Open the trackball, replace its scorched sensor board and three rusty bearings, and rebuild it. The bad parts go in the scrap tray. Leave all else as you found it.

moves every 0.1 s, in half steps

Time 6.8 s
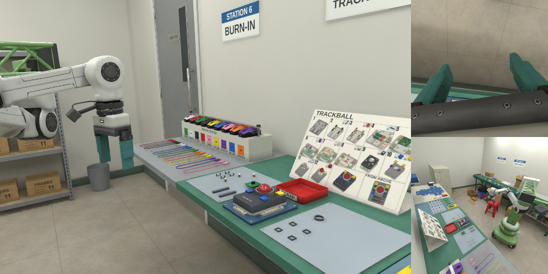C512 R439556432500600500424500565094e360513400

hold
R500496500
R500490500e500490500
R500482500e500482500
R500472500e500472500
R500464500e500466500
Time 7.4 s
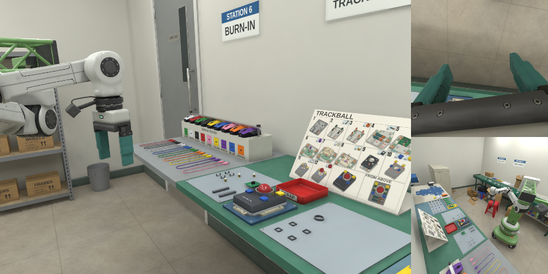C512 R439553432500600500424500565094e360509401

R500456500e500458500
R500450500e500454500
R500448500e500452500
R500450500e500452500
R500452500e500452500
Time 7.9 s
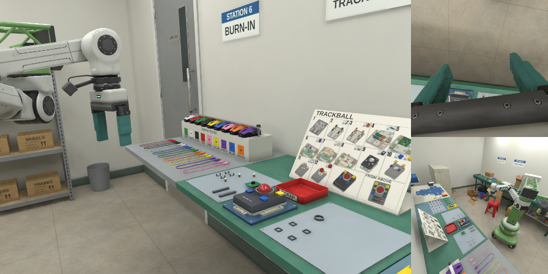C512 R439540432500600500424500565094e361497401

R500454500e500454500
R500454500e500456500
R500454500e500456500
R500454500e500454500
R500456500e500456500
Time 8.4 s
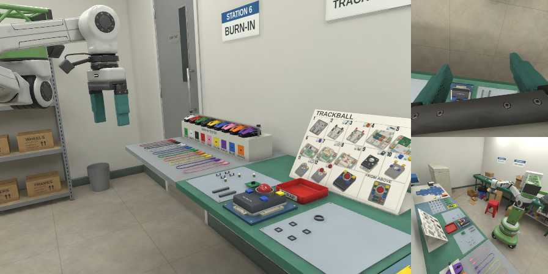C512 R439528432500600500424500565094e361485401

R500460500e500458500
R500458500e500458500
R498458500e500458500
R498454500e500456500
R500454500e500454500
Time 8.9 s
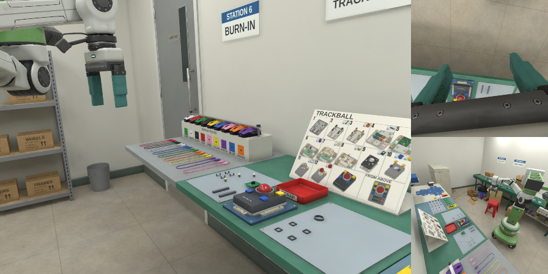C512 R439517432500600500424500565094e360474401

R500454500e500454500
R500456500e500456500
R500458500e500458500
R500458500e500458500
R500456500e500458500
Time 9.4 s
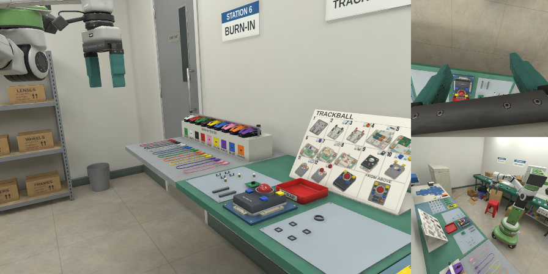C512 R439505432500600500424500565094e360462401

R500458500e500458500
R500460500e500458500
R500458500e500458500
R500456500e500458500
R500458500e500458500
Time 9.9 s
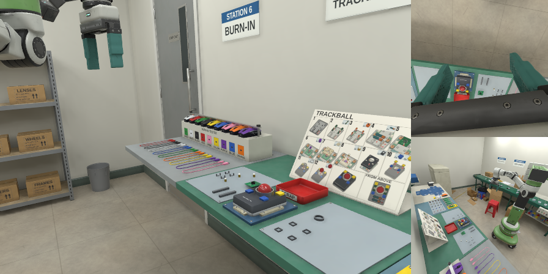C512 R439494432500600500424500565094e360451401

R500464500e500460500
R500472500e500466498
R500480500e500476498
hold
R498496500
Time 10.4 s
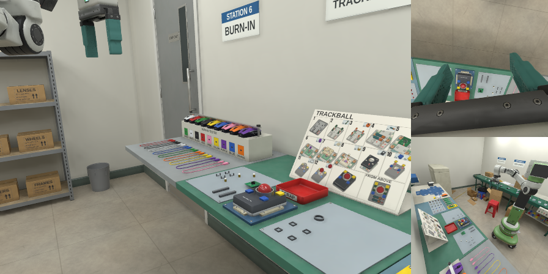C512 R439488432500600500424500565094e360444400

hold
hold
hold
hold
B504498497
B509495494
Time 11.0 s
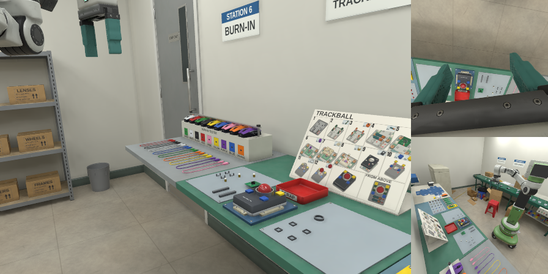C512 R439488432500600500424500565094e361444401

B515492490
B521490486
B526487483
R502500502 B530485480
B534482477
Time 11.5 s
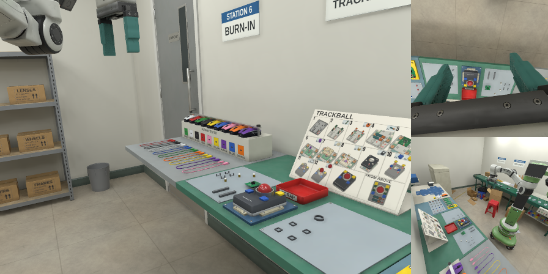C512 R452488429500600500428500569094e372444402

B537480474
B540479472
B543478471
B544477470
B544477470
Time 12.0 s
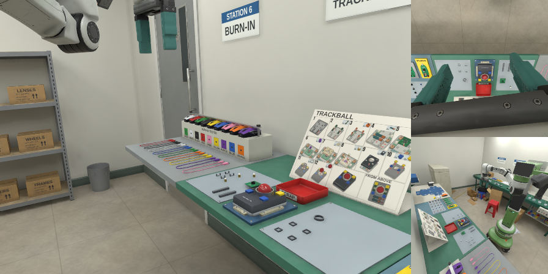C512 R473488423500600500435500576094e392444404

B544477470
B544477470
B542478471
B539479473
B536481476
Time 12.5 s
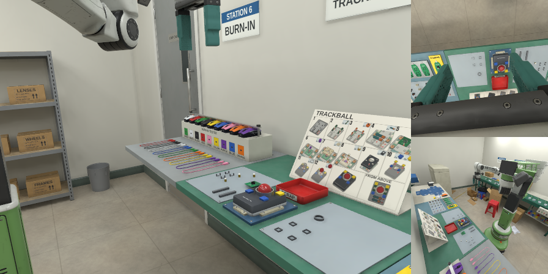C512 R498488412500600500445500583094e414444403

B533484478
B528486481
B523488484
B518490487
B513493491
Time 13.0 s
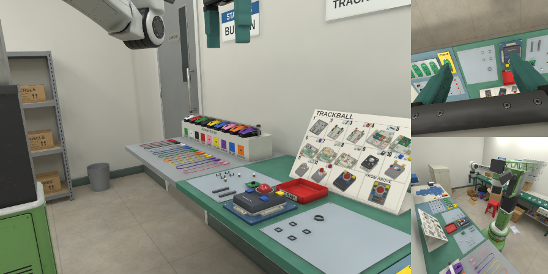C512 R511488405500600500450500587094e427444402

B508497496
hold
hold
hold
hold
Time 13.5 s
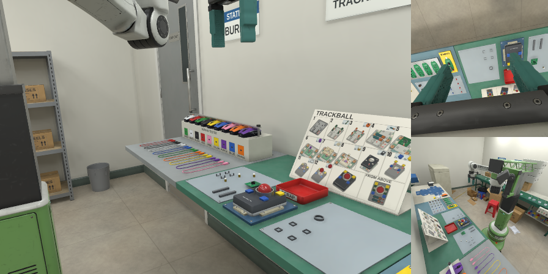C512 R513488404500600500451500587094e429444402

hold
hold
R511516511500508500500
R522534521500516500500
R533554534500526500500
R539568542500534500500
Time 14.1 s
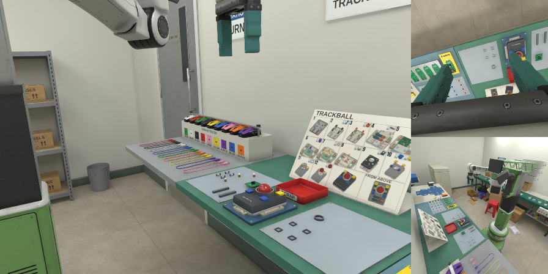C512 R517494408500600500461500592094e432446400

R544578553500538500500e546518485
R543580556500540500500e550520486
R541580557499540498500e553526487
R539580557499540498500
R538582560502540499500
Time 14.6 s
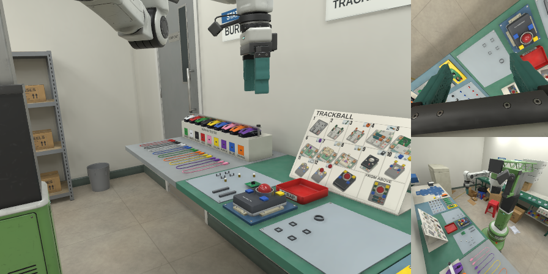C512 R528515422500600500495500600094e446452396

R536580561502540499500
R532582561500540500500
R530582561499540498500
R526582563499540498500
R524580564500540500500e561562507
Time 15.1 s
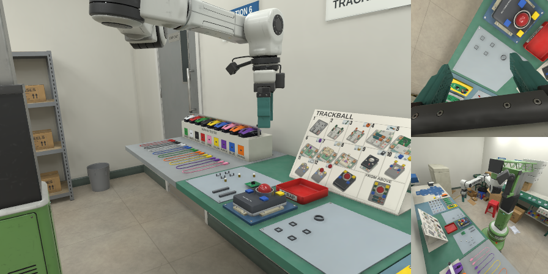C512 R537537438500600500531500595094e463467395

R522582564500540500500e561566512
R520582565499540498500e556572516
R517584567501540497500e550578521
R514582566502540499500
R512584564500540500500
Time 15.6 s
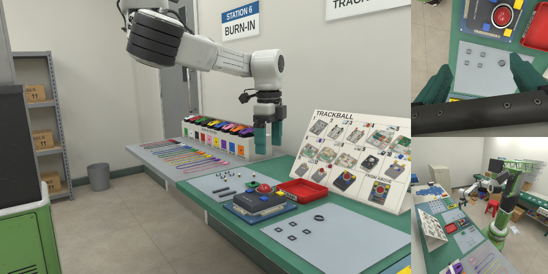C512 R542559455500600500562500578094e477486399

R510582565500540500500
R507580564499538498500
R504576561499536498500
R502564551500530500500e518562534
R500546537500522500500
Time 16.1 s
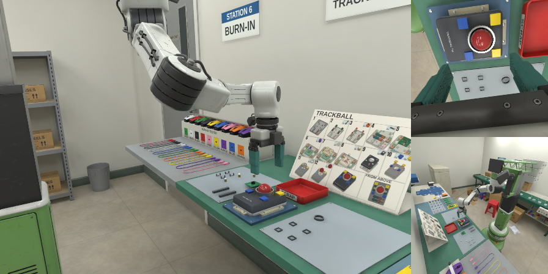C512 R544579471500600500584500554094e485507409

R499524520500512500500
hold
hold
hold
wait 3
R501498497
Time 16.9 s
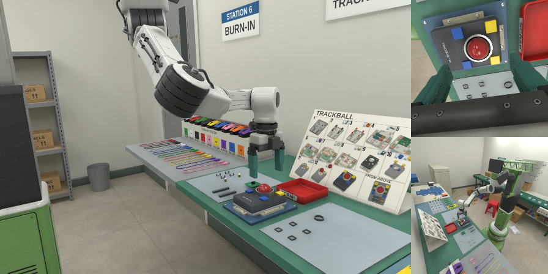C512 R544582473500600500587500549094e486510411

hold
hold
hold
R497504503500500500460
R496508506500500500460
R494512507500500500460
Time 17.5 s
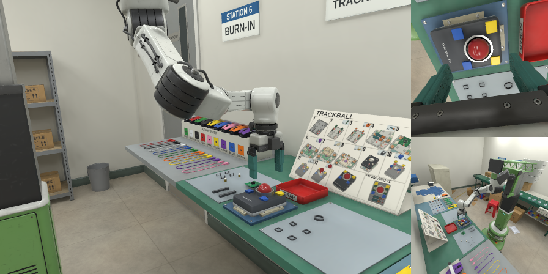C512 R543583473500600500587500549094e486510411

R494516507
R494520507500500500466
R495520504
R499520503500498500500
R498522501
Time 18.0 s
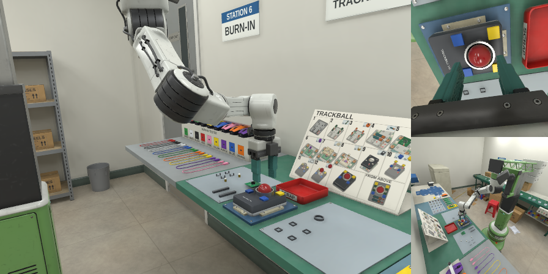C512 R542587475500600500587500549055e485513413

R498530501
R498538501
R500532500
R500520500500500500488
R500508500
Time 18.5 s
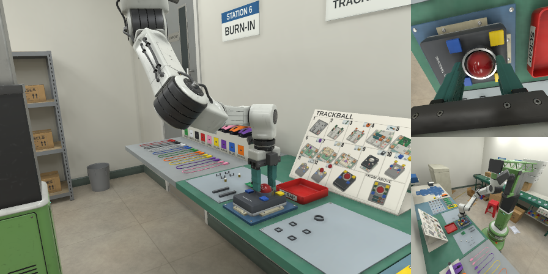C512 R542595475499600500587501550052e485516415

R500504500
hold
hold
hold
hold
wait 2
